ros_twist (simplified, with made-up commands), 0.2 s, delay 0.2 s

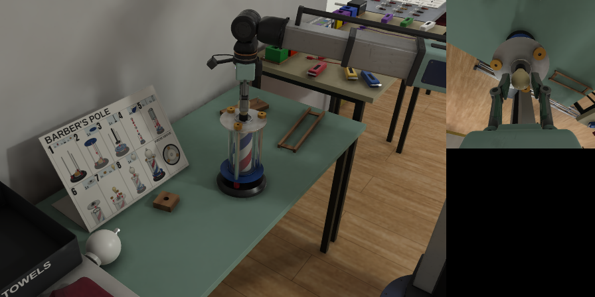R 290 -694 296, 0 0 -100, -82 -57 0, 42. Base. Camera 1225 -81 893, -67 -49 -56, -59 80 0

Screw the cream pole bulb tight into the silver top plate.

twist: {linear: {x: 0.000, y: 0.000, z: 0.000}, angular: {x: 0.00, y: 0.00, z: -1.83}}
gripper: {position: 0.031}
cmd_vel: {linear: {x: 0.000, y: 0.000}, angular: {z: 0.00}}
